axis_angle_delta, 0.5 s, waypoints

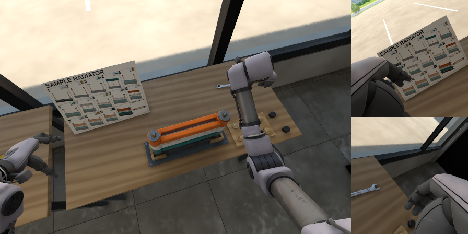R 543 -468 275, 0 0 -100, 33 -94 0, 47, tips 15 15 125, 23 78 125, 5 77 125, -11 40 66, -27 38 59. L 450 311 336, 0 -20 -98, -100 0 0, 96, tips 15 12 123, 26 -105 124, 5 -106 125, -16 -106 122, -40 -102 103. Base. Head -17 64. Camera 219 -18 873, 42 -13 -90, -30 -96 0

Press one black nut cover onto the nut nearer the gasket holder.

right position: -5.7 -12.4 -15.3; rotation: -0.01 -0.01 1.00 18.7; gripper: 4.7; thumb: 0.0 0.1 0.0; index: 0.0 0.1 0.0; middle: 0.0 0.0 0.0; ring: 0.0 -0.1 -0.1; little: 0.0 0.0 0.0
left position: 0.0 0.0 0.0
base: 0.0 0.0 0.0
head: 0.1 0.0
